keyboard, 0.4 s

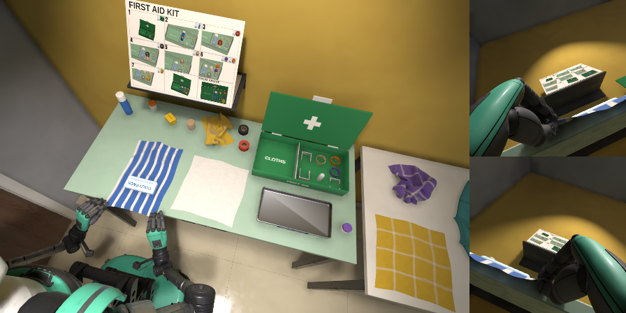R -298 1007 264, -20 10 97, -1 -100 10, 0, tips 15 31 124, 20 43 123, 5 45 125, -12 46 120, -28 88 109. L -507 1007 310, 61 9 78, -6 100 -7, 0, tips 14 -33 124, 21 -46 124, 4 -45 124, -13 -46 121, -27 -49 110. Base. Camera 1019, 5 87 48, 100 -5 0

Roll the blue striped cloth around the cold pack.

R> s1 thumb 0 -2 1 index 0 1 1 ring 0 1 1 L> s1 thumb -1 1 1
